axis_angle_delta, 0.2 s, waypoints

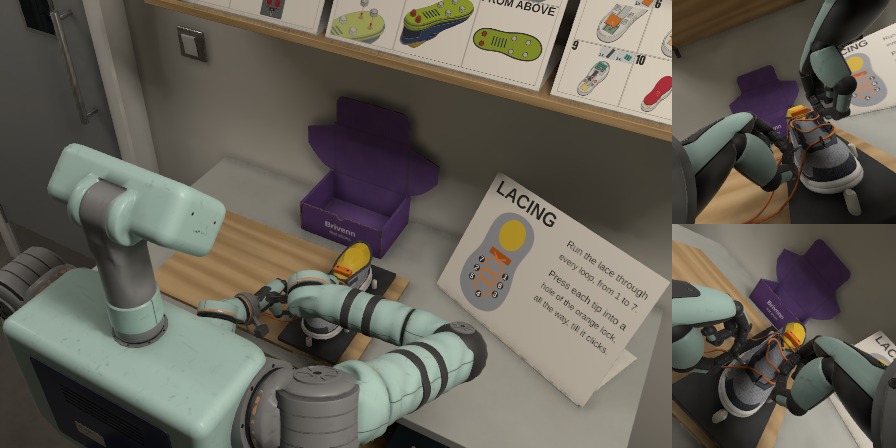R 443 -10 112, 12 7 -99, 99 11 13, 0, tips 15 33 90, 16 46 91, 5 37 62. L 437 54 86, 48 -44 -76, -87 -17 -46, 0, tips 15 -32 91, 16 -44 92, 5 -38 52. Base. Camera -366 -492 1150, 66 37 -65, 49 -87 0

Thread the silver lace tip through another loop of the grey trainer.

right position: 0.0 -0.1 -1.4; rotation: -0.58 0.68 -0.45 0.3; thumb: 0.0 0.0 0.0; index: 0.0 -0.1 0.0; middle: -0.1 0.0 0.0
left position: 0.2 -1.3 -0.4; rotation: -0.28 -0.96 -0.07 0.1; thumb: 0.0 -0.6 -0.3; index: 0.1 0.6 -0.4; middle: 0.0 0.0 0.0
base: 0.0 0.0 0.0
